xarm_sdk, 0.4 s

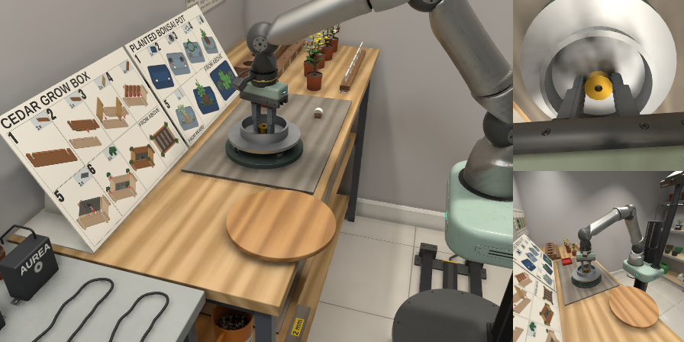R 604 100 74, 0 0 -100, 96 -27 0, 30. Base. Camera 257 1136 636, 28 -80 -53, -95 -33 -2
arm.set_servo_cartesian([604.4, 100.2, 74.2, 179.9, 0.1, 74.3])
arm.set_gripper_position(233)
base.move(0.0, 0.0, 0.0)

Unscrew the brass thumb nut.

arm.set_servo_cartesian([604.5, 100.3, 74.1, 179.9, 0.1, 124.9])
arm.set_gripper_position(1)
